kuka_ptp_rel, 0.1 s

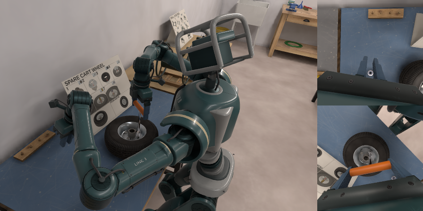R joints 106 5 -78 107 -70 98 -128, 287 53 226, 0 -1 -100, -80 59 -1, 100. L joints 93 71 -75 117 -98 96 34, 445 335 192, 32 9 -94, -16 -98 -14, 17. Torso joints 381. Base. Camera -83 836 844, 29 -78 -56, -91 -40 10

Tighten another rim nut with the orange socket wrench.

R: PTP_REL {A1 -0.15, A2 0.02, A3 -0.08, A4 0.10, A5 -0.16, A6 -0.07, A7 -0.22}
R: GRIP(90.0)
